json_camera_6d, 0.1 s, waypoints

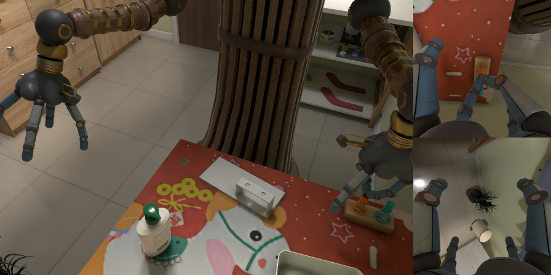R -437 -2 817, -29 91 30, -93 -19 -31, 195, tips 0 -110 179, 110 0 179, 0 109 179, -110 0 179. L 417 135 797, 0 72 69, -44 -62 65, 0, tips 0 7 179, 116 0 177, 0 -8 179, -116 0 177. Base. Camera 762, 0 -72 -69
{"right": {"position": [-0.437, -0.002, 0.817], "rotation": [0.225, 0.374, -0.900, -0.931, -0.190, -0.311], "gripper": 0.195, "thumb": [0.000, -0.110, 0.179], "index": [0.110, 0.000, 0.179], "middle": [0.000, 0.109, 0.179], "ring": [-0.110, 0.000, 0.179]}, "left": {"position": [0.417, 0.135, 0.797], "rotation": [-0.896, 0.308, -0.321, -0.445, -0.618, 0.648], "gripper": 0.000, "thumb": [0.000, 0.007, 0.179], "index": [0.116, 0.000, 0.177], "middle": [0.000, -0.008, 0.179], "ring": [-0.116, 0.000, 0.177]}, "base": [0.000, 0.000, 0.000]}

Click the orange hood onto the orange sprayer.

{"right": {"position": [-0.436, -0.002, 0.818], "rotation": [0.216, 0.362, -0.907, -0.934, -0.196, -0.300], "gripper": 0.195, "thumb": [0.000, -0.110, 0.179], "index": [0.110, 0.000, 0.179], "middle": [0.000, 0.109, 0.179], "ring": [-0.110, 0.000, 0.179]}, "left": {"position": [0.417, 0.136, 0.797], "rotation": [-0.895, 0.306, -0.324, -0.445, -0.616, 0.650], "gripper": 0.001, "thumb": [0.000, 0.004, 0.177], "index": [0.124, 0.000, 0.173], "middle": [0.000, -0.004, 0.176], "ring": [-0.124, 0.000, 0.172]}, "base": [0.000, 0.000, 0.000]}
